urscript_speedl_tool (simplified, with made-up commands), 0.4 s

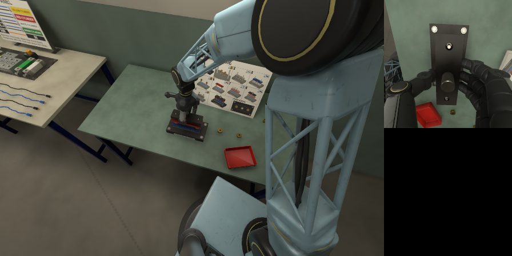R -28 681 481, 0 100 0, 30 0 95, 46, tips 0 -36 175, 30 33 178, 0 33 178, -30 34 178. Camera 821, 0 86 51, 100 0 0

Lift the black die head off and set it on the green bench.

speedl(in_tool([0.067, 0.053, -0.097, 0.00, 0.00, 0.00]), a=5)
rq_move(204)
set_thumb([0.000, 0.000, 0.000])
set_index([0.000, 0.000, 0.000])
set_middle([0.000, 0.000, 0.000])
set_ring([0.000, 0.000, 0.000])
